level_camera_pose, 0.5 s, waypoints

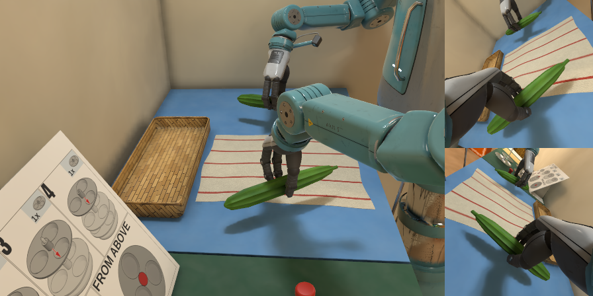R 122 451 1045, 0 100 0, -49 0 -87, 30, tips 15 23 124, 21 68 125, 4 69 125. L 91 464 677, 2 100 -4, 38 -5 -93, 32, tips 15 -21 124, 21 -68 125, 4 -69 125. Base. Camera 528, -3 49 87, 100 6 0
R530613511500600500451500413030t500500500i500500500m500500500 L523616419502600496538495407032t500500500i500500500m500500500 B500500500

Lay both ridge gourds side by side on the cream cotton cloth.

R527611511500600500413500451016t501514497i500491498m500496499 L535616444507600496584492447017t501485496i500511497m500504499
